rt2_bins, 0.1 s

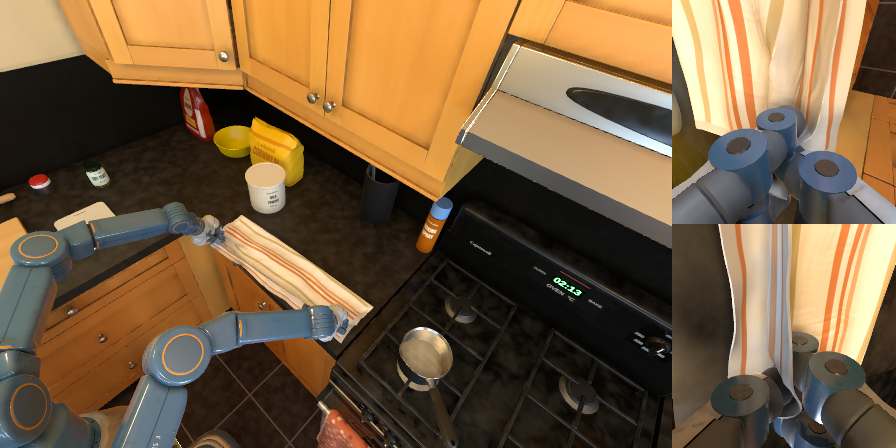R 666 -56 949, 50 6 -86, 86 11 50, 0, tips 0 1 113, 23 -1 115, -23 -1 114. L 609 474 949, 50 8 -86, -85 -13 -51, 0, tips 0 -2 112, 24 4 113, -23 -1 116. Camera 296 -293 1870, 53 41 -74, 67 -74 8

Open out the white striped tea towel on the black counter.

0 131 128 135 129 123 126 254 128 128 128 128 128 128 128 128 128 131 128 136 129 122 127 255 128 128 128 128 128 128 128 128 128
